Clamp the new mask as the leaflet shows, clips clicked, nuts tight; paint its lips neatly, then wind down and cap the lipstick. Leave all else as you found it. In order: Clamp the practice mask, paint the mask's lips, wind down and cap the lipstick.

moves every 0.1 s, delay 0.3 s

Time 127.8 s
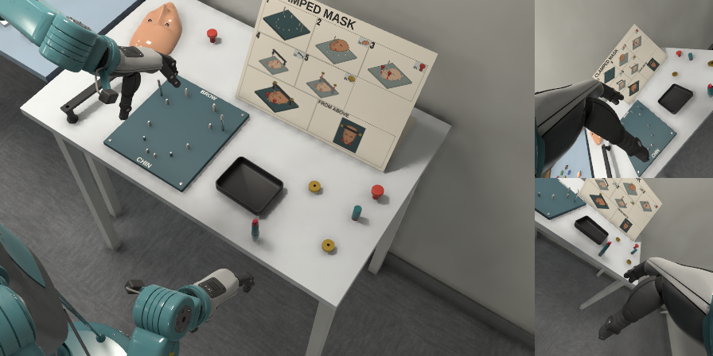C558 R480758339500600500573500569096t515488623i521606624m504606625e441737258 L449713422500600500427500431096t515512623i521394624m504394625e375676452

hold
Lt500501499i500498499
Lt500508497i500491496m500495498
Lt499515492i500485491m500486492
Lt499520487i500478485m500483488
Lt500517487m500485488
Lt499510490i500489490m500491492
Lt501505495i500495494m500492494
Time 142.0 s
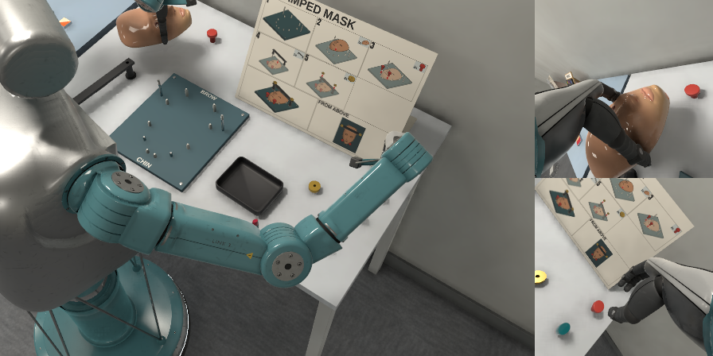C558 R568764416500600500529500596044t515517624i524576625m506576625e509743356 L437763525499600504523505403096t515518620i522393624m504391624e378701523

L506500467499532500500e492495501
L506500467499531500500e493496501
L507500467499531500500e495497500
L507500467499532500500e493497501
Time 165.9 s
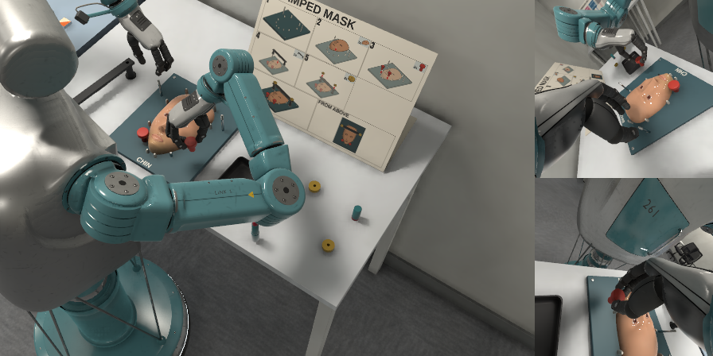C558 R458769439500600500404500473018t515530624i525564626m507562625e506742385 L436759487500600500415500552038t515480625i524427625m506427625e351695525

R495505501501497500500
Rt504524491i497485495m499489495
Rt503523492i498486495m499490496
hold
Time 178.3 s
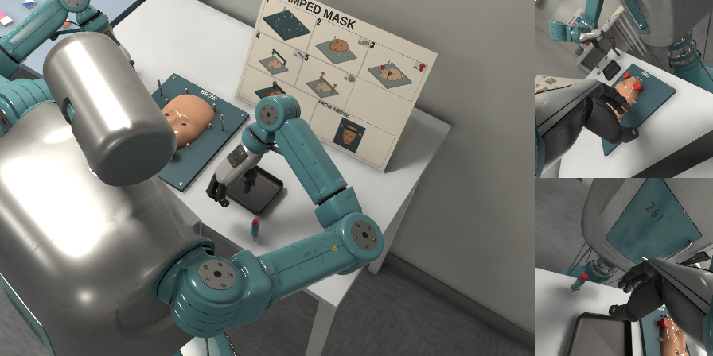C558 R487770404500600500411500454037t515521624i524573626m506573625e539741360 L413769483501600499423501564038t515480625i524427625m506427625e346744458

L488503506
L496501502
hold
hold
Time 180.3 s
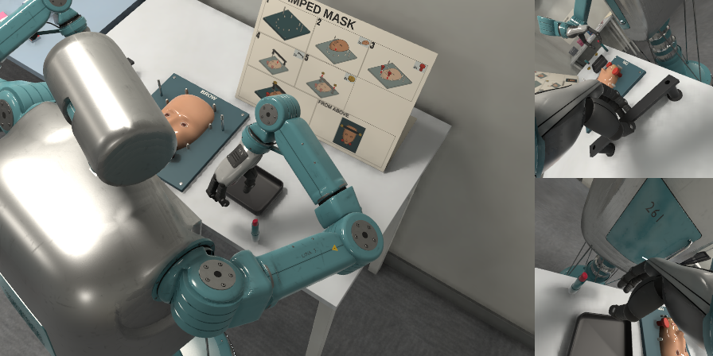C558 R487770404500600500411500454037t515521624i524573626m506573625e539741360 L401779490500600499425500566017t516467623i523435625m506436624e342740455

hold
L500499500
R500495500e496500500 L500494500e502501499
R500486500e492495499 L500486500e505499498
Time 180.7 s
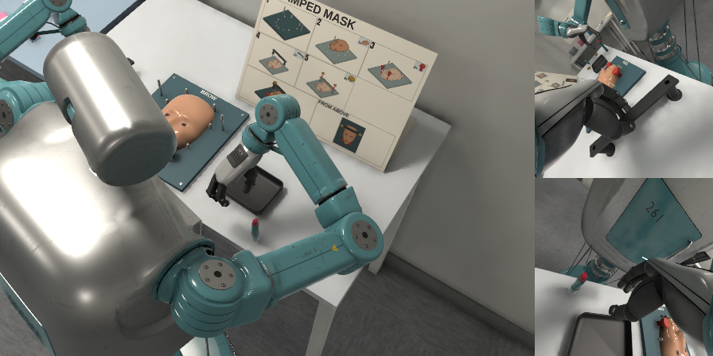C558 R487770404500600500411500454037t515521624i524573626m506573625e539741360 L401779490500600499425500566016t515467623i524436625m506436625e342740455

R499478499e490488498 L499479500e506494498
R499474499e490483499 L499474499e505489499
R500474500e491482499 L500473500501500500500e504486500
R501477501e492482499 L501477500e504485500
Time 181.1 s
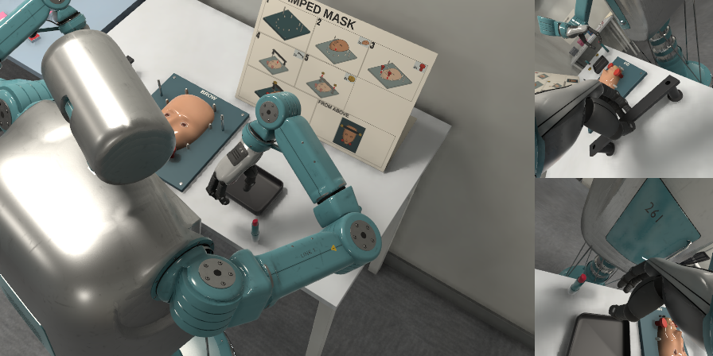C558 R487767404500600500411500454037t515521624i524573626m506573625e538740360 L401776490500600500425500566016t515467623i524436625m506436625e343740455

R500480500e492484498 L500480500e504485500
R500485500e492486497 L500484500499500500500e504485499
R500493500e492492497 Le504490499
Re496498499
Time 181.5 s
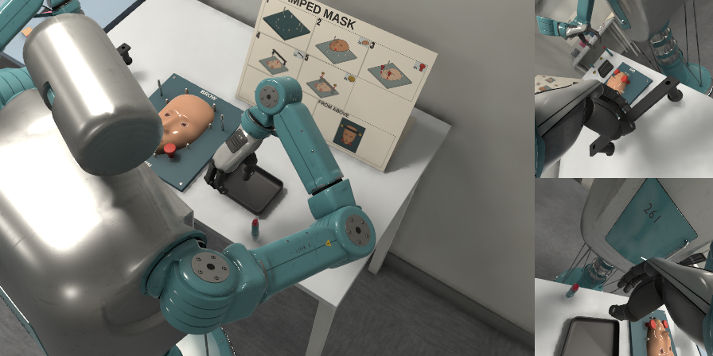C558 R487755404500600500411500454037t515521624i524573626m506573625e533731359 L401765490500600500425500566016t515467623i524436625m506436625e345733455

hold
hold
hold
L507488498500491500500e494492499
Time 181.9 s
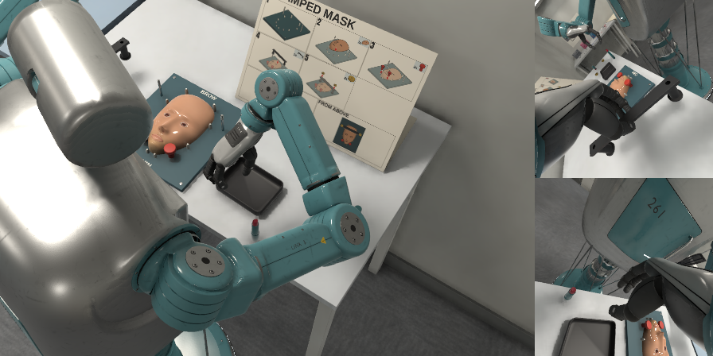C558 R487752404500600500411500454037t515521624i524573626m506573625e531729359 L401762490500600499425500566016t515467623i524436625m506436625e346731454

L516479496500481500500e491491497
L528478492501474500500
L538483490501470500500
L544489489500464500500
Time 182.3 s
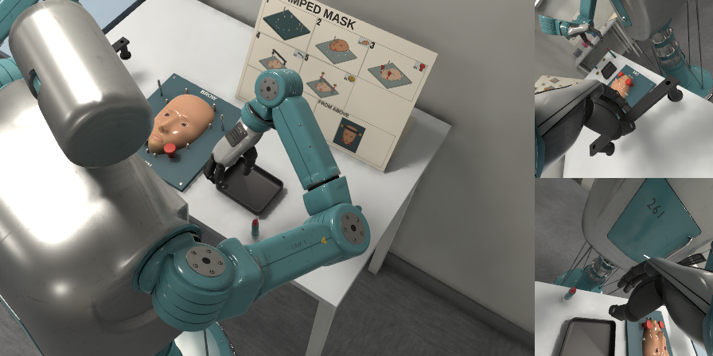C558 R487752404500600500411500454037t515521624i524573626m506573625e531729359 L402760490500600499422500563016t515467623i524436625m506436625e345730454

L547495488500460499500
L549498487500460499500
L550499487500461499500e514502513
L551500487501461499500e525503522
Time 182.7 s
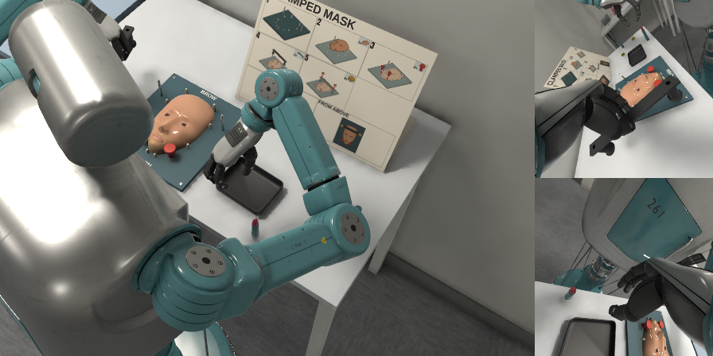C558 R487752404500600500411500454037t515521624i524573626m506573625e531729359 L416753486498600500403498523016t515467623i524436625m506436625e344730453

L550501487501461499500e540511525
L547503489501462499500e556523521
L543505490501465498500
L535511491501471498500
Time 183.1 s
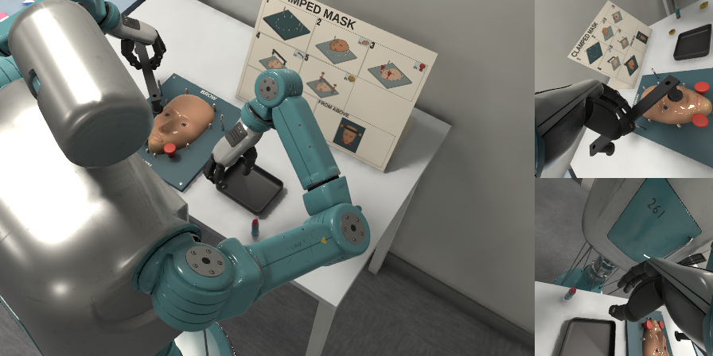C558 R487752404500600500411500454037t515521624i524573626m506573625e531729359 L440753479498600499409498460016t515467623i524436625m506436625e355733461

L525516493501478499500
L513512496501488500500
hold
hold
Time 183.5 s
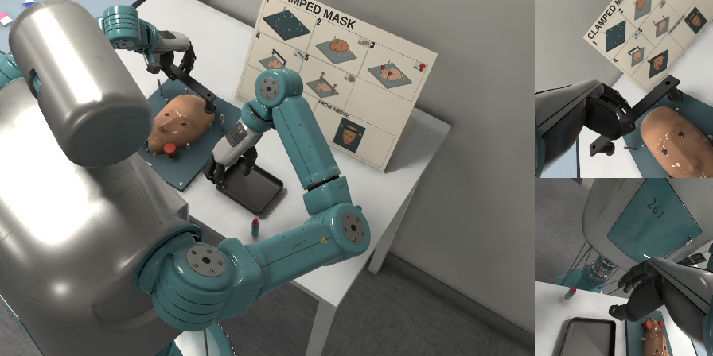C558 R487752404500600500411500454037t515521624i524573626m506573625e531729359 L456757475500600500437500422016t515467623i524436625m506436625e378744462

hold
hold
L499503499500501499500
L498506498500501498500
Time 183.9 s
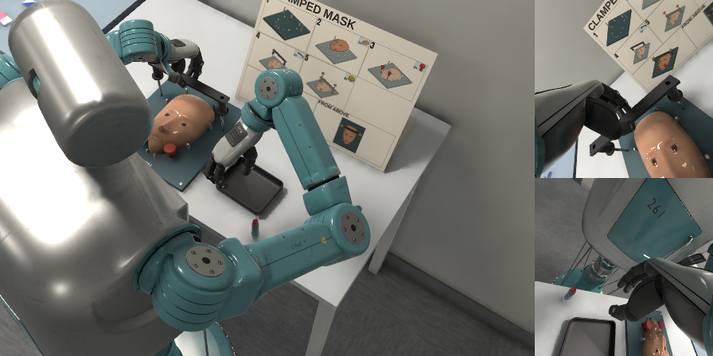C558 R487752404500600500411500454037t515521624i524573626m506573625e531729359 L458759475500600500442500418016t515467623i524436625m506436625e380745462

L498507499
L500506500
L500505500
L499503500
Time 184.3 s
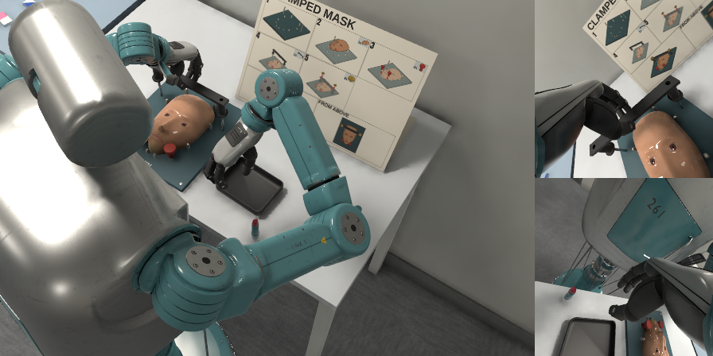C558 R487752404500600500411500454037t515521624i524573626m506573625e531729359 L458760474501600501442501419016t515467623i524436625m506436625e378746461

hold
L499501499
L501501498
L502501499
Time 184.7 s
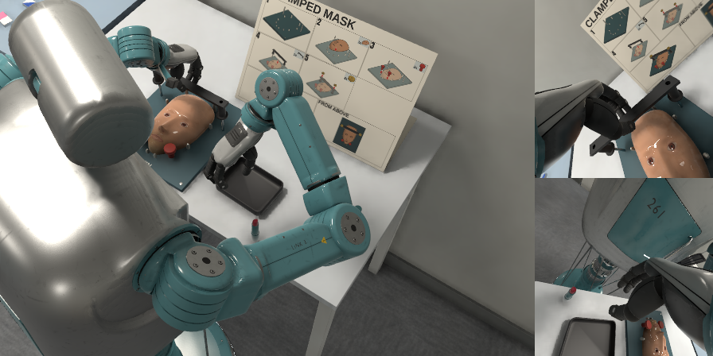C558 R487752404500600500411500454037t515521624i524573626m506573625e531729359 L458762474501600501442501419016t515467623i524436625m506436625e377746460

L501501500
L499502501
hold
hold
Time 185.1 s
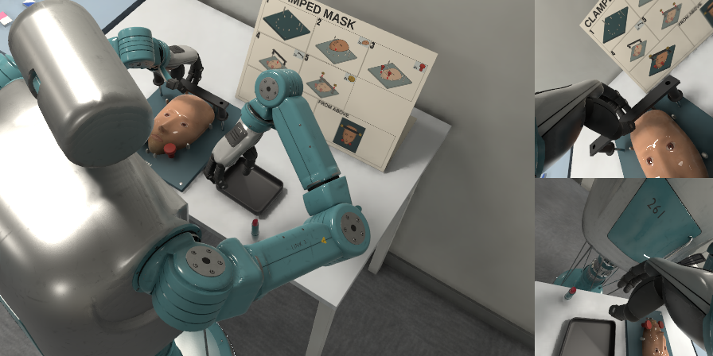C558 R487752404500600500411500454037t515521624i524573626m506573625e531729359 L458763474501600500442501419016t515467623i524436625m506436625e377746460

hold
L500509500
L500519500t501476490
L500525500
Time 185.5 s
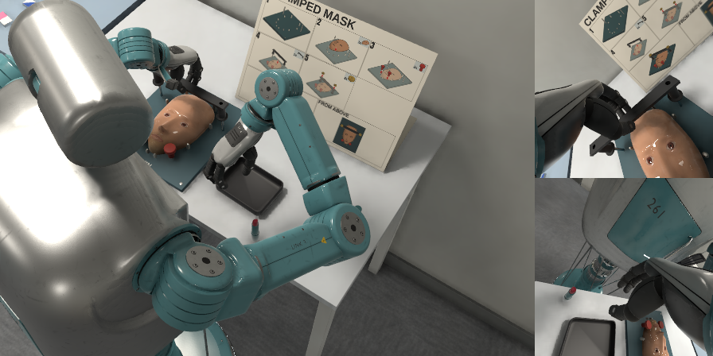C558 R487752404500600500411500454037t515521624i524573626m506573625e531729359 L458763474501600500442501419016t515467623i524436625m506436625e376746460

L500525500
L500520499
L500514499
L500507500
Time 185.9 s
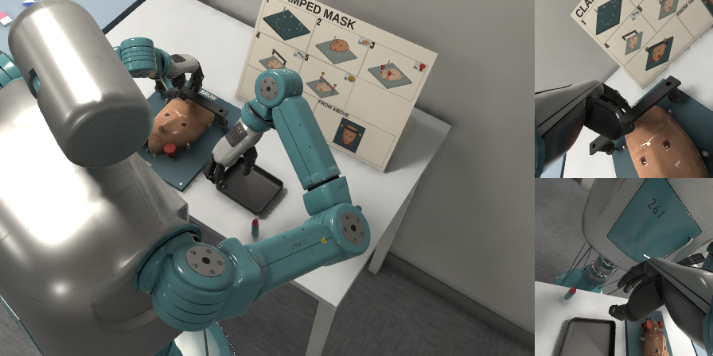C558 R487752404500600500411500454037t515521624i524573626m506573625e531729359 L458772474501600500442501419016t514467623i524436625m506436625e373748456

L500503500
hold
hold
Lt501488496i499507498m500506498
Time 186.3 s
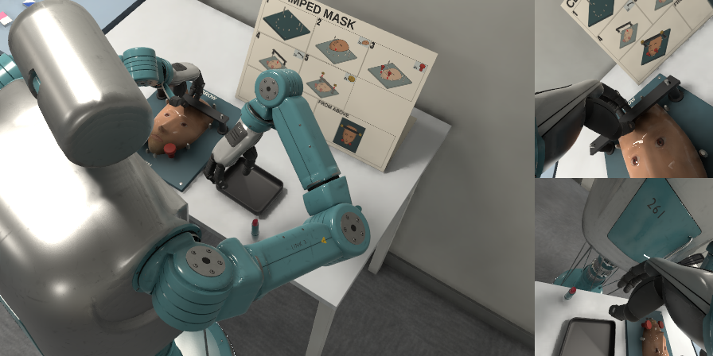C558 R487752404500600500411500454037t515521624i524573626m506573625e531729359 L458776474501600501442501419016t514467623i524436625m506436625e372749455

Lt500501500i500501500m500501500
L500500500i500499500m500499500
Lt500501500i500498500m500498500
Lt500501500i500497500m500498500
Lt500502500i500497500m500497500
Lt500507500i500495500m500496500
Li500497500
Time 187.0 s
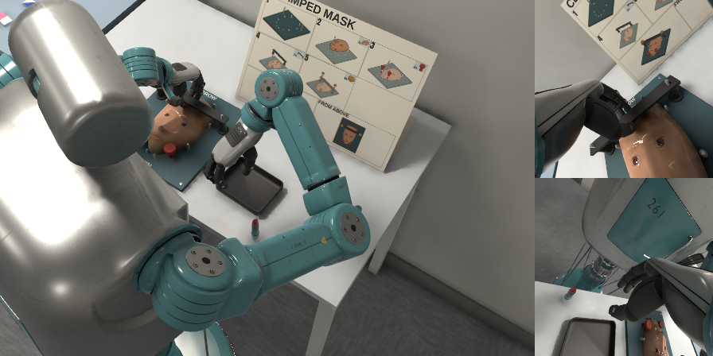C558 R487752404500600500411500454037t515521624i524573626m506573625e531729359 L458776474501600501442501419021t514470624i524433625m506434625e372749455

hold
hold
hold
L500498500t501501500
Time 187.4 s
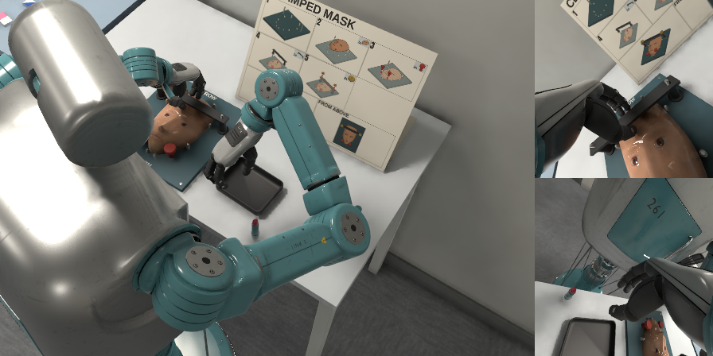C558 R487752404500600500411500454037t515521624i524573626m506573625e531729359 L458776474501600500442501419032t514476624i524429625m506430625e372749455

Lt501501501
hold
hold
R510500496t500497500i500503500m500503500e508494494 L501489499500501500500t500505500i500494500m501494500
R521500492e517487486 L504478497500502500500
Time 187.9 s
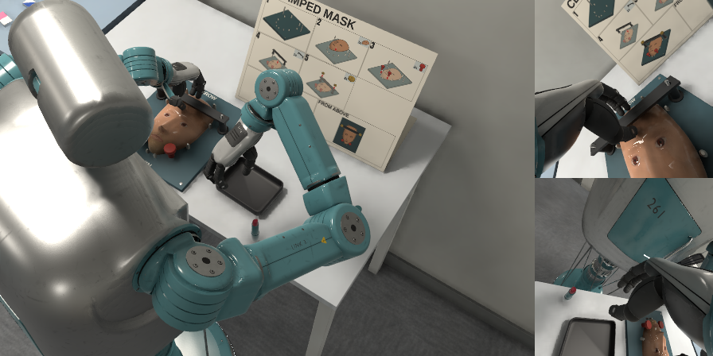C558 R487752404500600500411500454037t515521624i524573626m506573625e531729359 L458776474501600500442501419033t515477624i524429625m506430625e372749455

R533500487t500497500i500503500e525478477 L516474490500505500500
R541500483e528472471 L528477481500509501500
R545500481e527468468 L537485474500514501500
R546502480500499500500e522470469 L542493470500517500500
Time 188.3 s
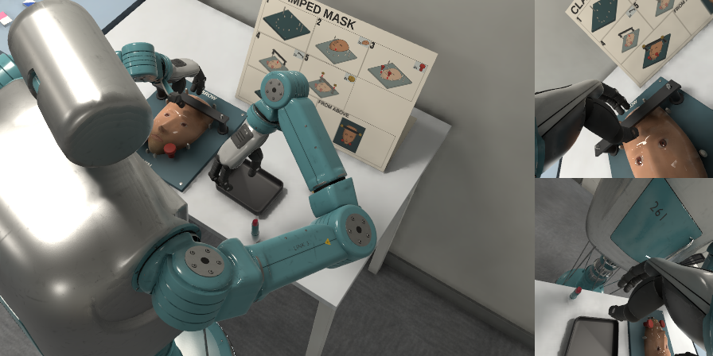C558 R492752402500600500411500454042t515519624i524575626m506576625e538723353 L459770473501600501440501420042t515481624i524424625m507425625e377749457

R546505481e516475471 L544498468500517500500
R545511482e511483474 L545499468500516500500
R541519483e506495478 L545500468500515500500
R537527484e502505483 L544500469499515500500
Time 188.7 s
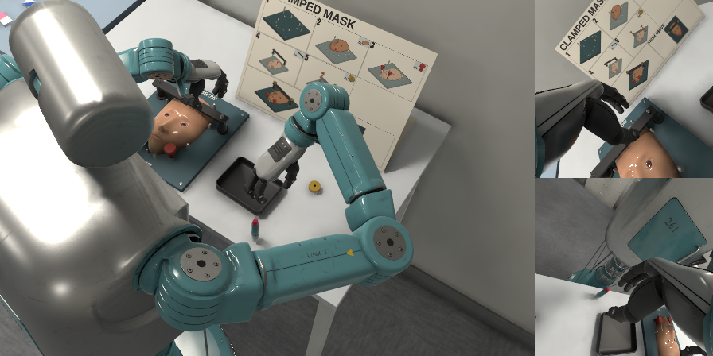C558 R509752395500600500412500453043t515518624i524576626m506576625e546714343 L473765464501600500427501432044t515482624i524424625m507424625e390750459

R532534487e500510488 L544499469499515499500
R527538489e498512493 L545499469500515499500
R520533491e498511496 L545500468500515500500
R514525494e498507498 L544501468500515500500
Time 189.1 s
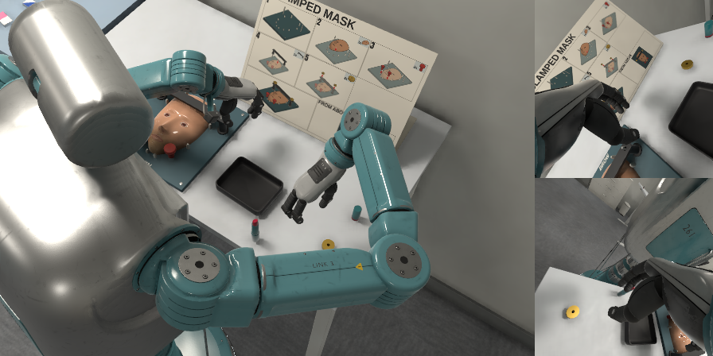C558 R527760388500600501412500453043t515518624i524576626m506576625e549711333 L492765450500600500413500450044t515482624i524424625m507424625e408750456

R508513497500499500500 L543505469500516499500
R502504499 L543510471500517499500
L539521473499516499500
L534530476499514499500
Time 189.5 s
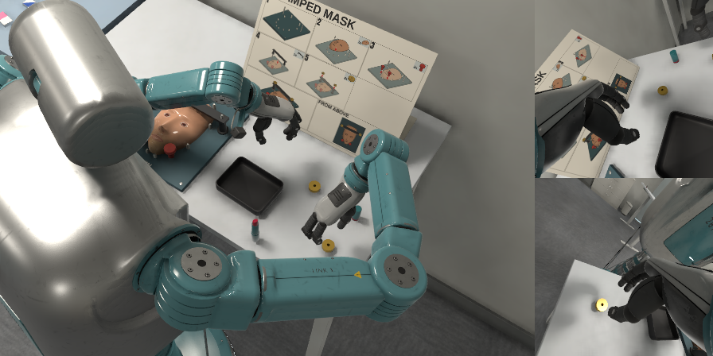C558 R536774384500600500412500453043t515518624i524576626m506576625e548715331 L511765436499600500404499471044t515482624i524424625m507424625e425747451

L525532482499512499500
L517527488500509499500
L508516494500505499500
L502506499
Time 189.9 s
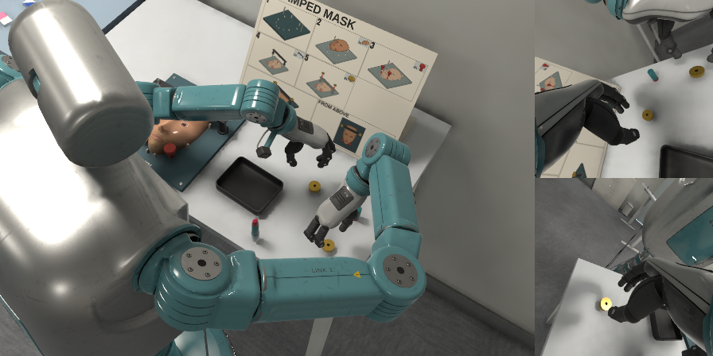C558 R536775383499600500412500452043t515518624i524576626m506576625e548715331 L529774423499600500400499496044t515482624i524424625m507424625e438744442

hold
hold
hold
hold
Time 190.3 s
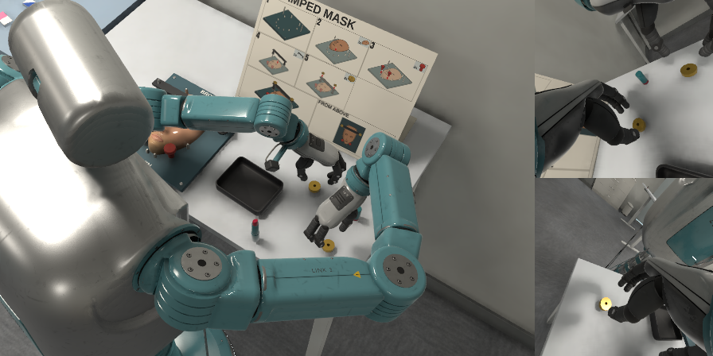C558 R536775383500600500412500452043t515518624i524576626m506576625e548715331 L532780421500600500400500503044t515482624i524424625m507424625e439744440

L500509500
L499518500500500501500t500497500i500502500m500502500
L499521500t500496500i500501500m500501500
L500518500t501490499i499504500m499504499
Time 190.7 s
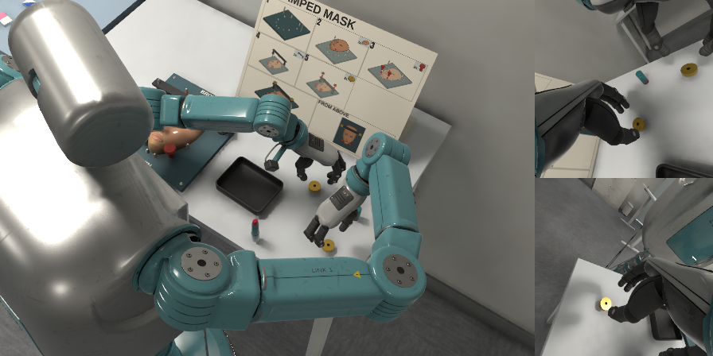C558 R536775383500600500412500452043t515518624i524576626m506576625e548715331 L532781421500600500400500502044t515482624i524424625m507424625e438745440

L500511499t500499500i500499500m499500500
Lt500494499i500503500m500504500
Lt500504501i500501501m500500501
L500500500t500500501m500502500
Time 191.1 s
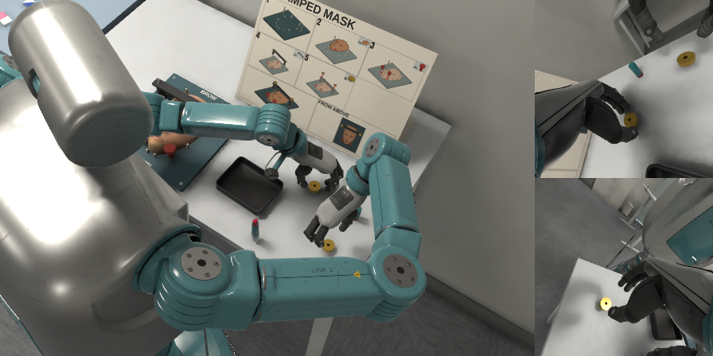C558 R536775383500600500412500452043t515518624i524576626m506576625e548715331 L532788421499600500400499503035t515476624i523426625m506426625e438746439

Lt500498500i500504500m500505500
Lt500495500i500506500m500505500
Lt500495500i500506500m500505500
Lt500496500i500505500m500505500
Lt500496500i500506500m500505500
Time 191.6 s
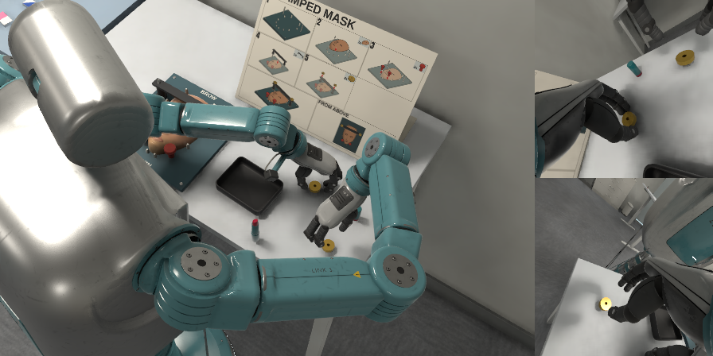C558 R536775383500600500412500452043t515518624i524576626m506576625e548715331 L532789421500600500400500503034t515477625i524428626m506429625e438747439

Lt500498500i500506500m500505500
Lt500499500i500502500m501500500
Lt501491497i499504498m500503498
Lt501482495i499507497m500506497
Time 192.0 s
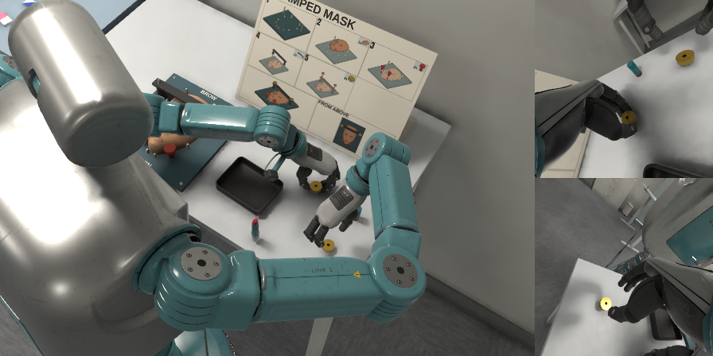C558 R536775383500600500412500452043t515518624i524576626m506576625e548715331 L532789421500600500400500503022t515472625i524435626m506435625e438747439

Lt502478492i499510496m499509496
Lt502480494i499511497
Li498512497m499509497
Lt502481494
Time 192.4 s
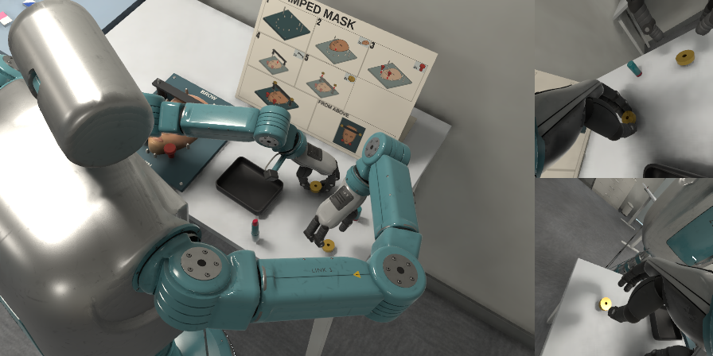C558 R536775383500600500412500452043t515518624i524576626m506576625e548715331 L532789421499600500400499503020t515471624i524435626m507436625e437747439

hold
R500502500 L500499500
R500510500 L500491500
R500517500 L500484500
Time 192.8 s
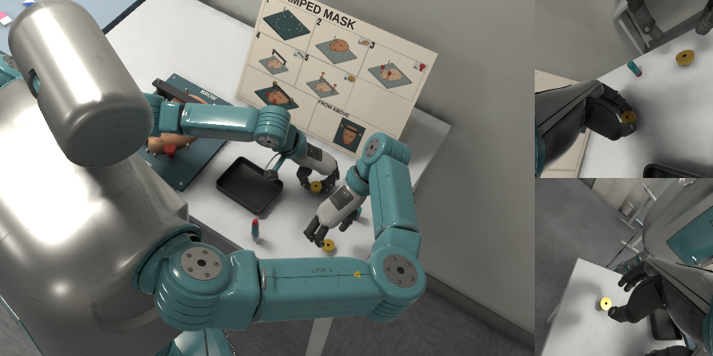C558 R536775383500600500412500452043t515518624i524576626m506576625e548715331 L532789421500600500400500503019t515470624i524435626m506437625e437747439

R500513500 L500488500
hold
hold
hold
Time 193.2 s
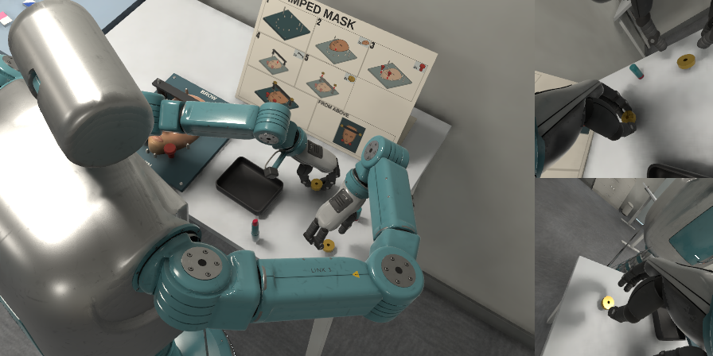C558 R536779383499600500412500452043t515518624i524576626m506576625e547717331 L532785421500600500400500503019t515470624i524435626m506437625e438746439

R499509500500501499500
R499517500t500503500i500497500m500497500
R499521500t500506499m500498499
R499519500t500502500m500498500
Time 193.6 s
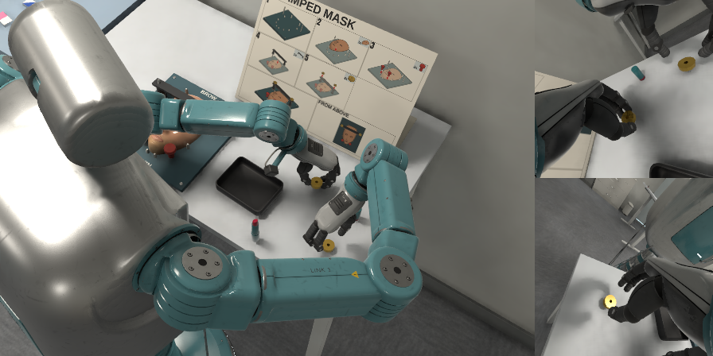C558 R536781383500600500412500453043t515518624i524576626m506576625e547718331 L532784421500600500400500503019t515470624i524435626m506437625e438746440

R500511500t500505499i500497499m500498499
Rt500499501i500499500m500499501
R500500500t500499500
Rt500501500i500498500m500498500
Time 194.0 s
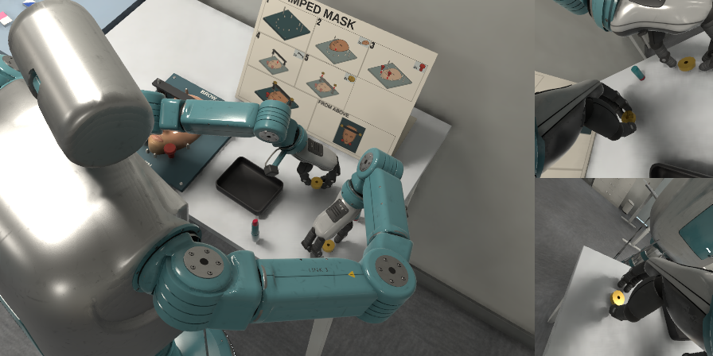C558 R536788383500600500412500453037t515521624i524573626m506574625e545721332 L532784421500600500400500503019t515470624i524435626m506437625e438746439

Rt500505500i500495500m500495500
Ri500495500m500494500
Rt500504500i500495500
Rt500504500i500495500m500495500
Rt500504500i500495500m500494500
Rt500504500i500495500
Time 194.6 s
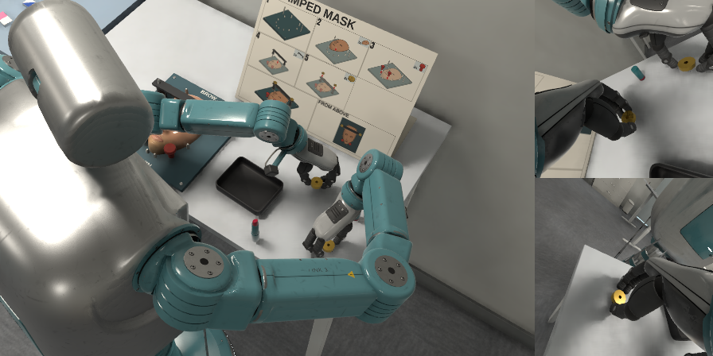C558 R536788383500600500412500453029t515525624i524568625m506569626e545721333 L532784421500600500400500503019t515470624i524435626m506437625e438746439

Rt500499500i499500500m500494500
Rt500508498i499496499m500497498
Rt501516495i499493497m500494496
Rt502520494i499491497m500494496
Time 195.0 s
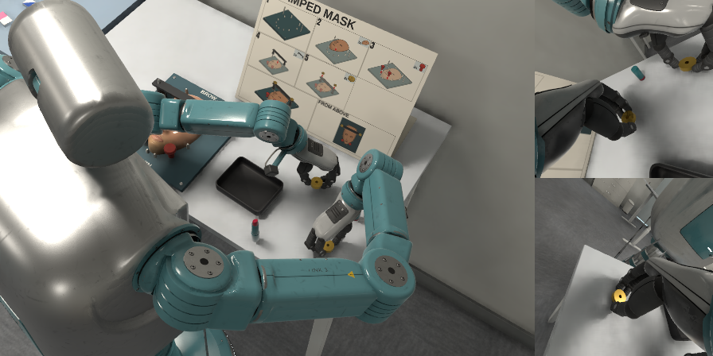C558 R536788383500600500412500453021t515527625i524564626m506563626e545721333 L532784421500600500400500503019t515470624i524435626m506437625e438746440

Rt501515496i499493498m500495498
Ri499492498m500494498
Rt501515496
Rt502515496
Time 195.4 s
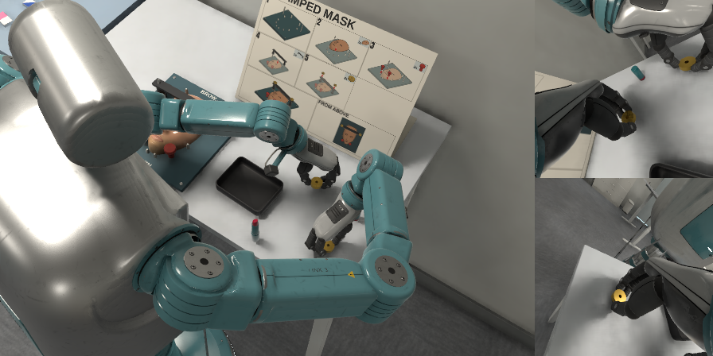C558 R536788383500600500412500453019t515529624i524564625m506562625e545721333 L532784421500600500400500503019t515470624i524435626m506437625e438746439

R500498500t502516495i498491497m500493497 L500496500
R500489500 L500477500
R500477500t502517495m499492497 L501457501
R500464500 L501454500e510481514
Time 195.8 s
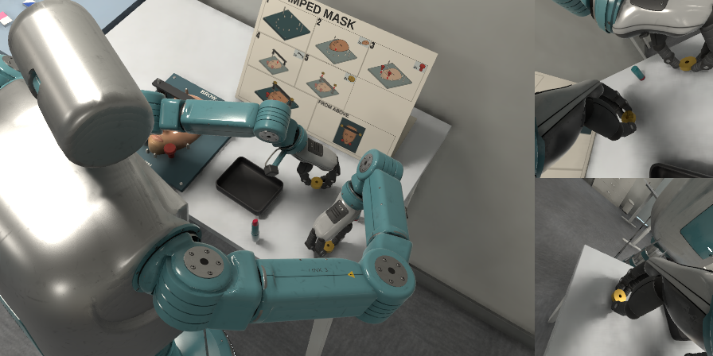C558 R536788383500600500412500453019t515529624i524564625m506563625e545721332 L532784421499600500400499503019t515470624i524435626m506437625e438746440

R500456500i499490497 L500464499e509479517
R500458500t503518495 L500481500e505486512
R499466500t503520494i498489497m500491497 L500493501i498513496m500508497
R500481499
